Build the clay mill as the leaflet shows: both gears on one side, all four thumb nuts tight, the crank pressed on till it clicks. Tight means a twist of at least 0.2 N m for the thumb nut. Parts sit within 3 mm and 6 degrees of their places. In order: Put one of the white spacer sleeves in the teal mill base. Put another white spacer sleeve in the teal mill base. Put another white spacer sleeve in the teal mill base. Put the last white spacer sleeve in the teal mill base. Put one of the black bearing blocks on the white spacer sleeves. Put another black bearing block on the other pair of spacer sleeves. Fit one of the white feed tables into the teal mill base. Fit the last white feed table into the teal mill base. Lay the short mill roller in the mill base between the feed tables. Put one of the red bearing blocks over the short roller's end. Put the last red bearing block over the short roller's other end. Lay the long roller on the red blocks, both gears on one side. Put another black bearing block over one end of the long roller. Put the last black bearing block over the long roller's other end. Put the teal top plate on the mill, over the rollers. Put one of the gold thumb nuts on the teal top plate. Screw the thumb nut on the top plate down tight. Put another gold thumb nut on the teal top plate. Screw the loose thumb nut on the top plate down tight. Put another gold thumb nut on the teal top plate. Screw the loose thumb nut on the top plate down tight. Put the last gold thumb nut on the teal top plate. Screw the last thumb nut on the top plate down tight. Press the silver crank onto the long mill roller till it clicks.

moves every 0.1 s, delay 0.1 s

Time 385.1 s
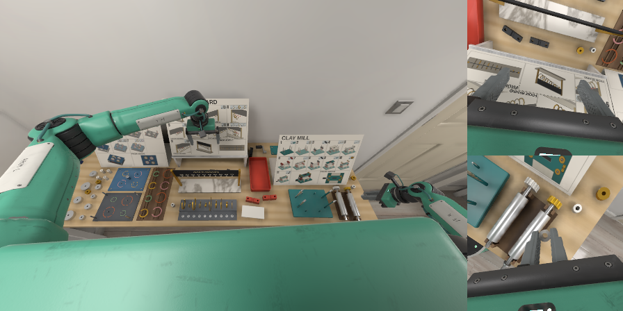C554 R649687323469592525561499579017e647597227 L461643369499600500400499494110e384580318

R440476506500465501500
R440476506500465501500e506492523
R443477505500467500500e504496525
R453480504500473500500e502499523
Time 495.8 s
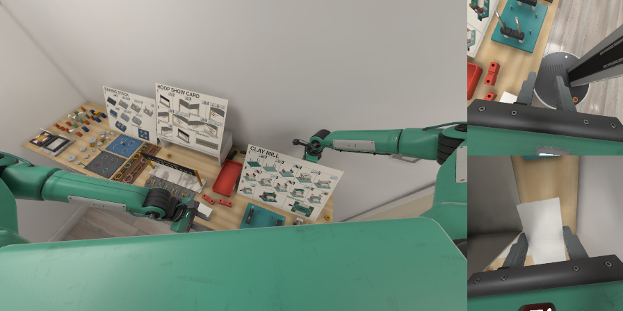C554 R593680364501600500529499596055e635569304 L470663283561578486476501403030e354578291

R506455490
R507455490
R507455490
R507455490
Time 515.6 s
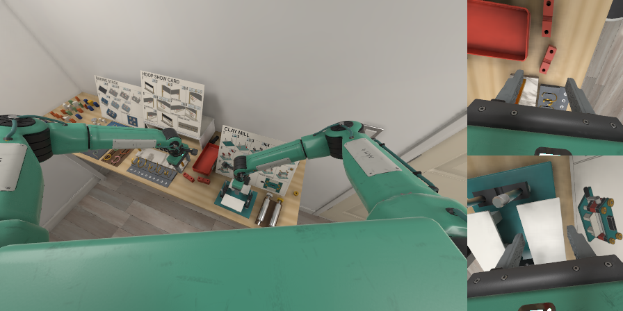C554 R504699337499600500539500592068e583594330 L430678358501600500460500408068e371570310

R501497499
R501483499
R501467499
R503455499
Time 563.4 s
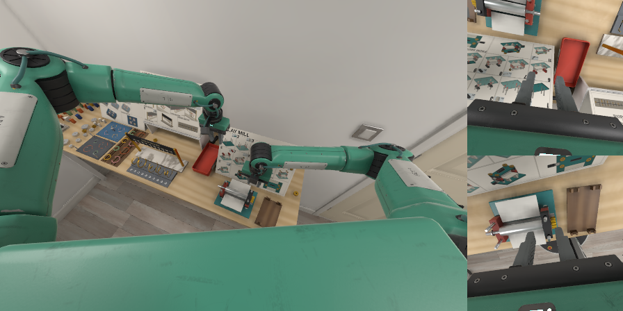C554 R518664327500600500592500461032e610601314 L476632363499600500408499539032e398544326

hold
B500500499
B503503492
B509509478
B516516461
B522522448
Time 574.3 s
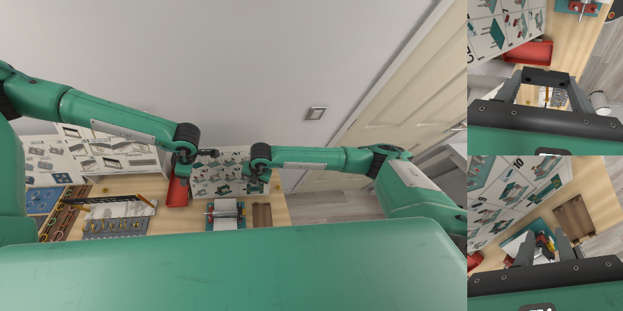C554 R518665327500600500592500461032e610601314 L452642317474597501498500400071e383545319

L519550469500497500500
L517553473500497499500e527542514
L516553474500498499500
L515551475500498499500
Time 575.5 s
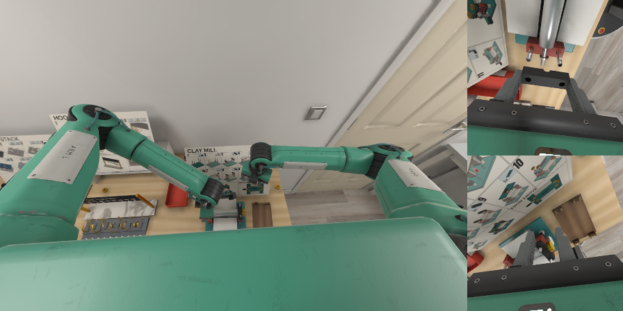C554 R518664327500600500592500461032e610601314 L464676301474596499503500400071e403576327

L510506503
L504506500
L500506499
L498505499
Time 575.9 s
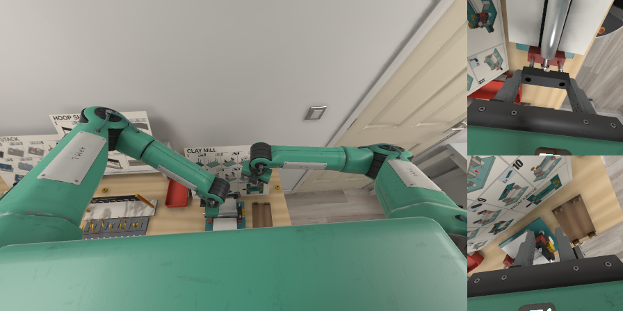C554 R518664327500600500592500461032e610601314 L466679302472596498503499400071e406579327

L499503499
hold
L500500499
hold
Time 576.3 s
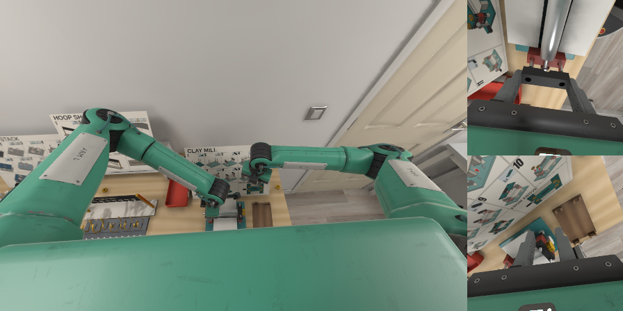C554 R518664327500600500592500461032e610601314 L466680302472596498503499400071e407579327

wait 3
L499500499
hold
L499499498
hold
L499499499
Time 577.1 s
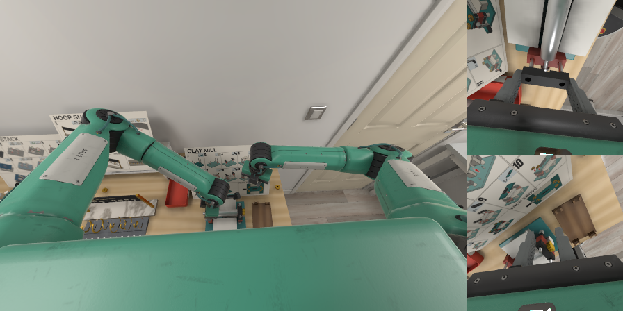C554 R518664327500600500592500461032e610601314 L466680302472596498503499400071e406580327

L499506499
L498518499
L498523499
L498521499
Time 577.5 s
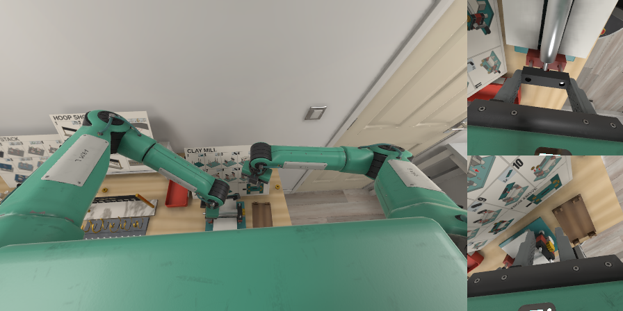C554 R518664327500600500592500461032e610601314 L466686302472596498504499400071e407583326

L498513499e500513496
L498505499e498507497
L498501499500501501514
hold
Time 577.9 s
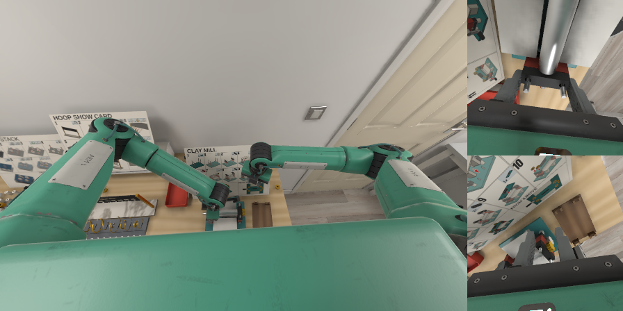C554 R518664327500600500592500461032e610601314 L466689302472596499503499400077e407587325

L498501499500500500500
hold
L500492498
L500481498
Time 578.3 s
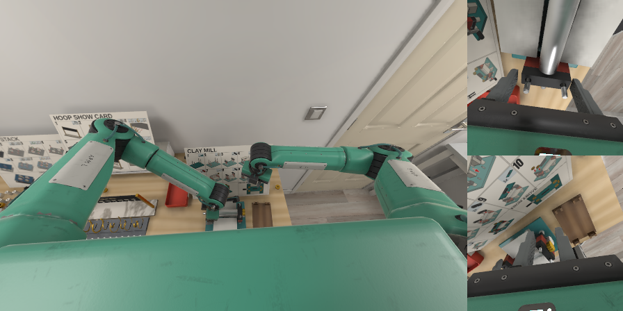C554 R518664327500600500592500461032e610601314 L465689302472596498503499400085e407586325

L498470499
L495463500
L489461500
L481461500
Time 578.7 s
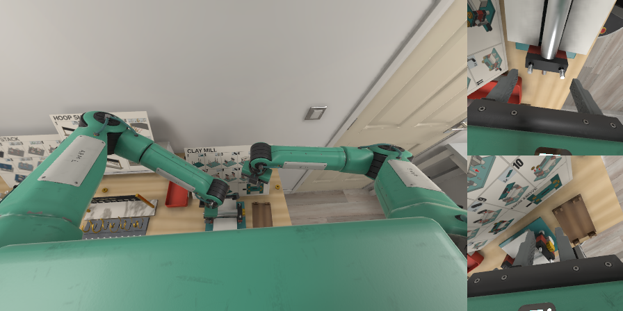C554 R518664327500600500592500461032e610601314 L464676302472596499503499400085e401577326

L477466500
L480474500
L486484499
L494493499
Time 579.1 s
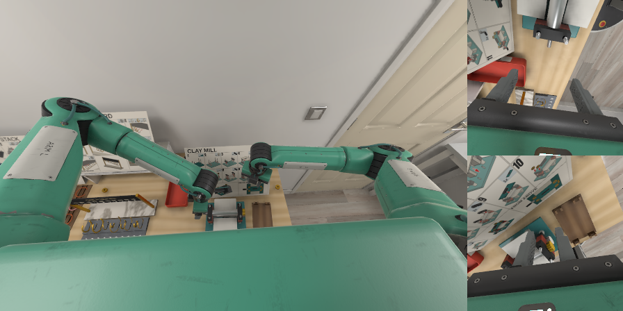C554 R518664327500600500592500461032e610601314 L456663303472596499503499400085e392567324

L499498499
hold
hold
hold
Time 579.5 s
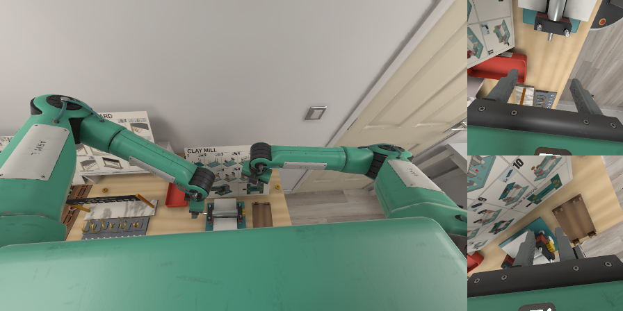C554 R518664327500600500592500461032e610601314 L455663303472596498503499400085e391567323

B500501499
B500506492
B501516478
B502528462
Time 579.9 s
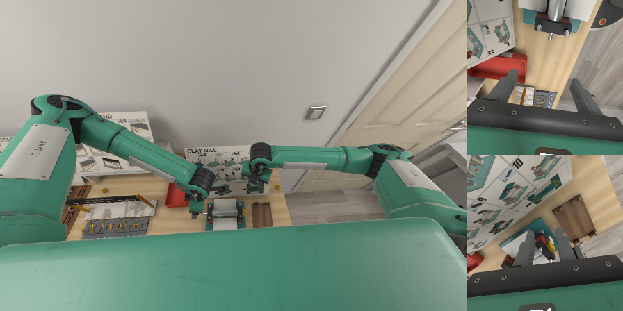C554 R517664327499600500592501461032e609601314 L455662303472596498503499400085e390567324

B503539448
B504547438
B505552431
B506553428
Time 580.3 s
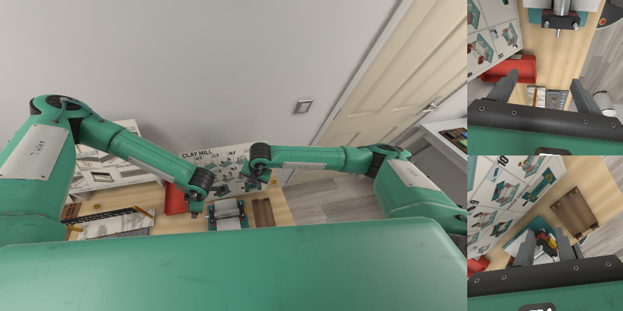C554 R517664327500600500592500461032e609601311 L455663303472596498503499400085e391567326

B506551429
B505547436
B503540445
B502531458
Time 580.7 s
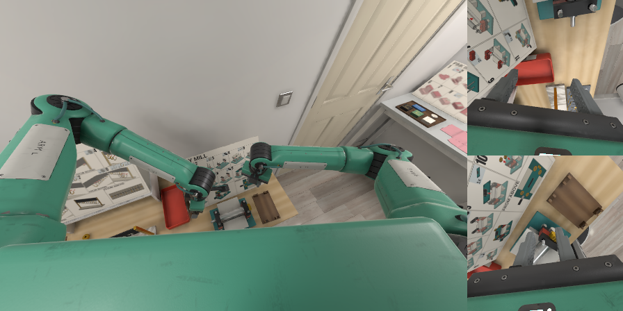C554 R518664327500600500592500461032e611601314 L456663303472596498503499400085e392567323

B501520473
hold
hold
hold
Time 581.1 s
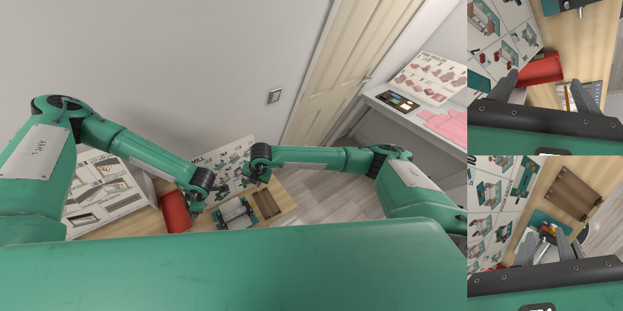C554 R519664327500600500592500461032e611601314 L456663303472596498503499400085e393567324

hold
hold
hold
L495488508500498499460
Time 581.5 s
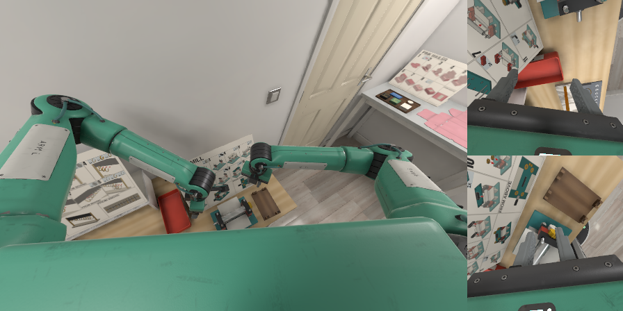C554 R518664327500600500592500461032e610601314 L455663303472596498503499400085e391567323

L493475518501496497460
L491463527501494496462
L489458531501493496500
L487456536501492496500
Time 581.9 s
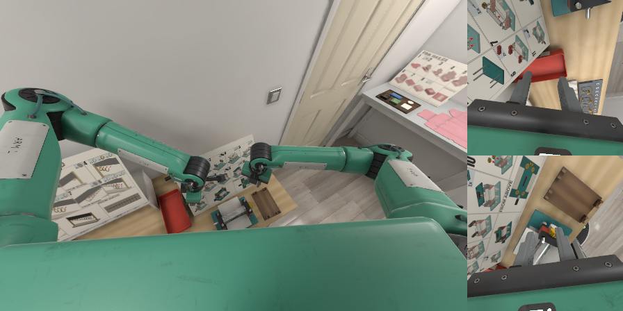C554 R518664327500600500592500461032e610601314 L452649313477597497511500401032e381556318

L485458539501492495500e473471480
L483465544501492495500e476477481
L482473548501491495500e482486484
L481484552501491495500e486495488
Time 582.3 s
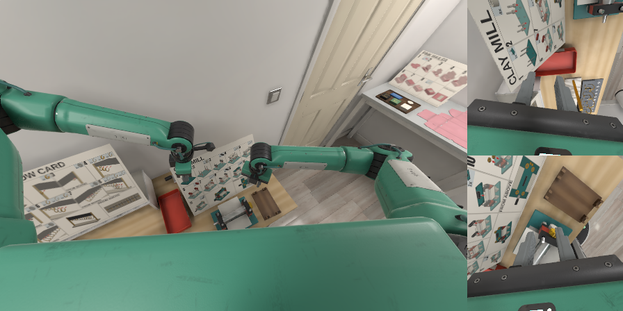C554 R518665327500600500592500461032e610601314 L446635329484599496521500402032e370547311

L481492554502492495500e490501492
L481502554502492495500e495507497
L482512551502491495500e499513501
L486529539503490495500e504519505
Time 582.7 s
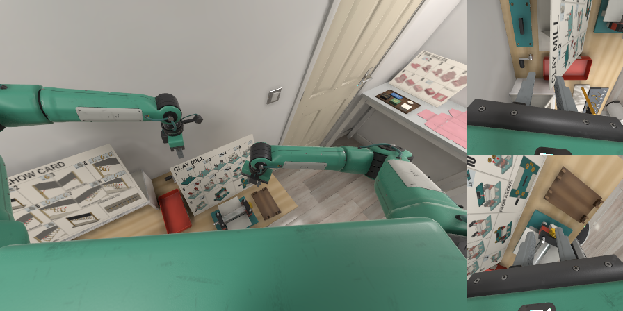C554 R518664327500600500592500461032e610601314 L437634355493600496536499407032e368549308

L492545525503491495500e505527506
L497554513503492496500
L501555506503494497500
L503551504502496498500
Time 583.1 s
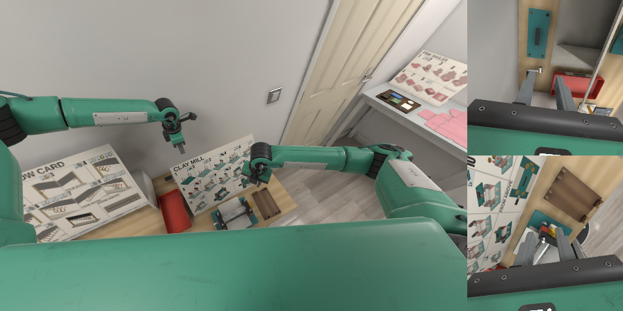C554 R518664327500600500592500461032e610601314 L434652362499600499546499411032e370560310

L503546506
L503544508
L503544508
L503543509e520524509
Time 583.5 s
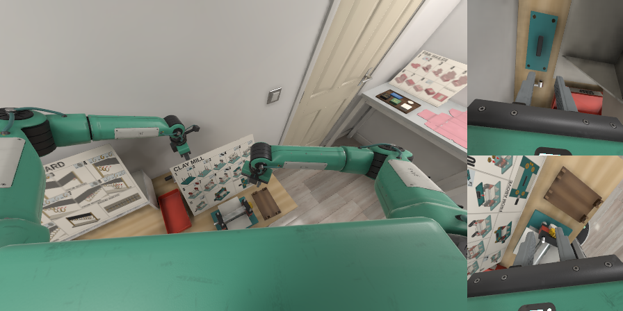C554 R518664327500600500592500461032e610601314 L435672366500600499548499412032e376572313

L503541509
L502535509
L502528506
L501516503
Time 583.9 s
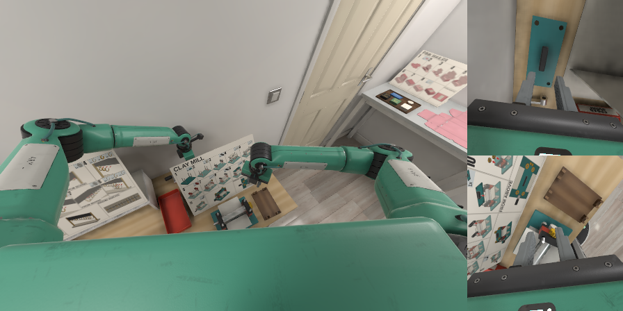C554 R518664327500600500592500461032e610601314 L436690371500600499548499412032e383581316

hold
hold
hold
hold
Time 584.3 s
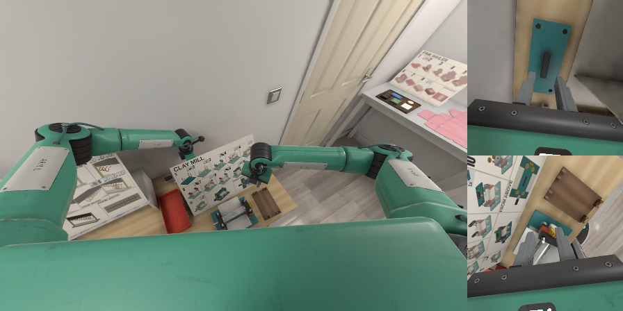C554 R518664327500600500592500461032e610601314 L436692371500600500548500412032e384582316

hold
hold
L501498500
hold
L501499499
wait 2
L500510498
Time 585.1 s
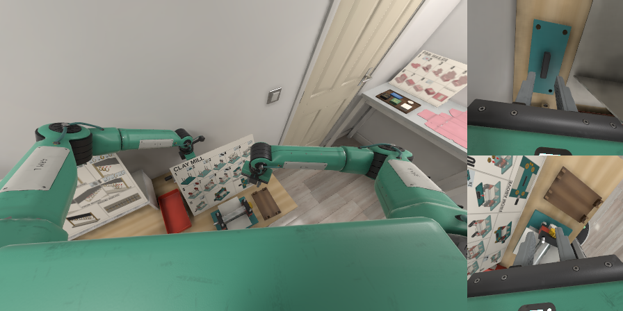C554 R518664327500600500592500461032e610601314 L436691371500600500548500412032e384582316

L500521498
L500528498
L500527499
L501524498
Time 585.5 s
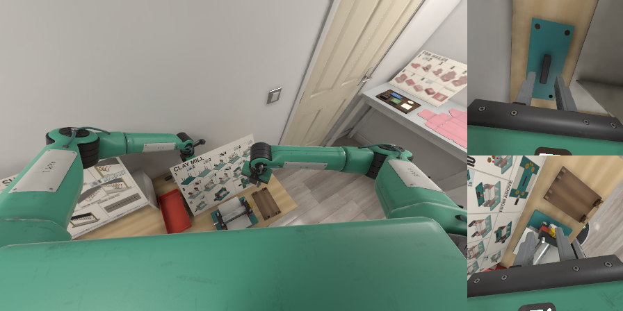C554 R518664327500600500592500461032e610601314 L436701371500600500548500412032e388589316

L500519499
L500512499
L500506498
hold
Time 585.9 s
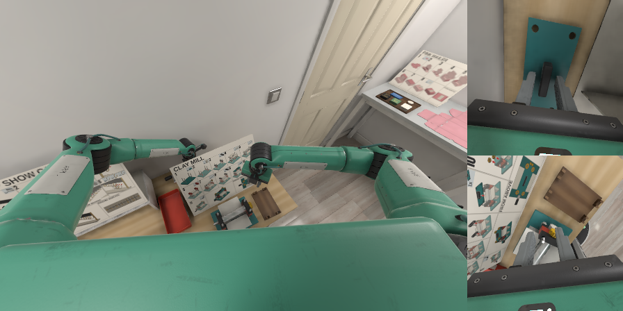C554 R518664327500600500592500461032e610601314 L436708371500600500548500412032e391594316

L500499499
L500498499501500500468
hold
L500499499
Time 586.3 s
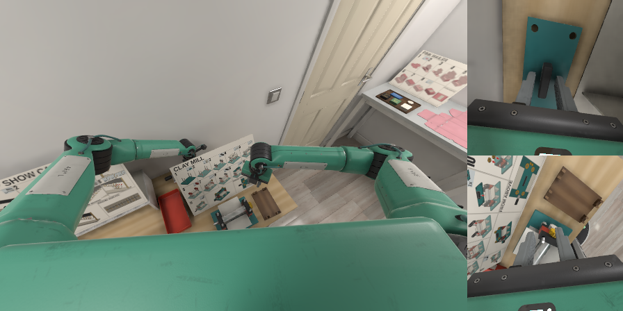C554 R518664327500600500592500461032e610601314 L436708371500600500548500412017e390594316

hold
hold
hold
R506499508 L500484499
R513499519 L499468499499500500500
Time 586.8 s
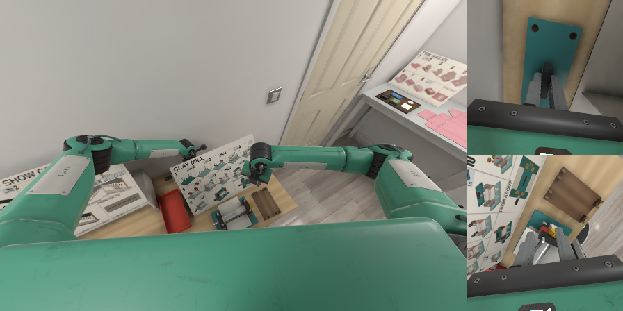C554 R518664327500600500592500461032e611601314 L436708371500600500548500412013e390592316

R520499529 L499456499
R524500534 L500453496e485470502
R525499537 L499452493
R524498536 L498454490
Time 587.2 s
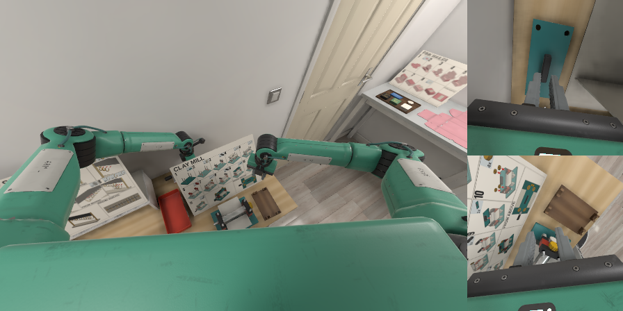C554 R527664340500600500592500461032e616596312 L436690370500600500548500412008e382579316

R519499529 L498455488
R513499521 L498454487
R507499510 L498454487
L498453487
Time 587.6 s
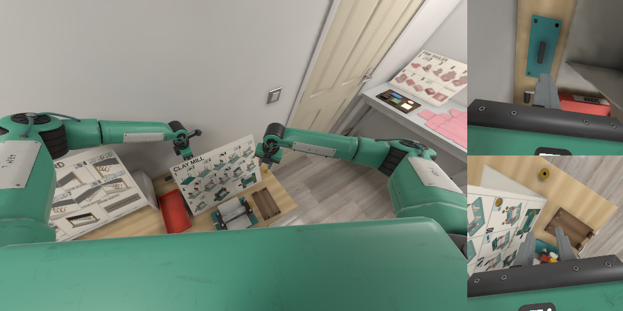C554 R534664352500600500592500461032e617594312 L435671365500600500548500412000e373568312

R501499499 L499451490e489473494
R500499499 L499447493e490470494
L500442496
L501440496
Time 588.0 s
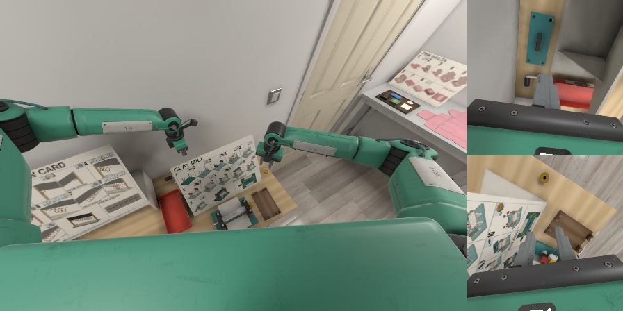C554 R534665352500600500592500461032e617594312 L435646362500600500548500412000e367556308

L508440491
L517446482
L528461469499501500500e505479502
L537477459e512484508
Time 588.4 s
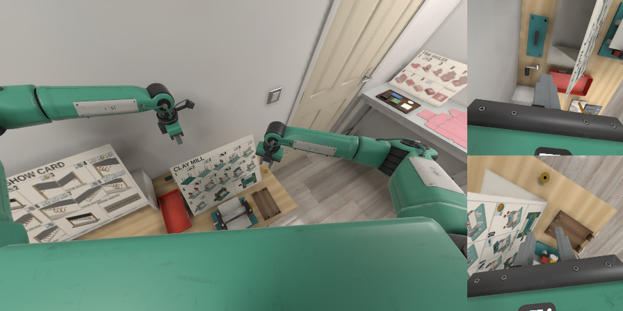C554 R535664352500600500592500461032e618594312 L440626357500600500548500412000e366545306

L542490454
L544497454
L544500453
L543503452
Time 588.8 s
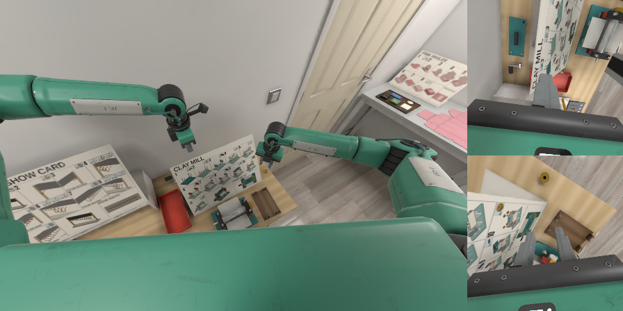C554 R534665352500600500592500461032e617594312 L459623336500600500547500412000e374543312

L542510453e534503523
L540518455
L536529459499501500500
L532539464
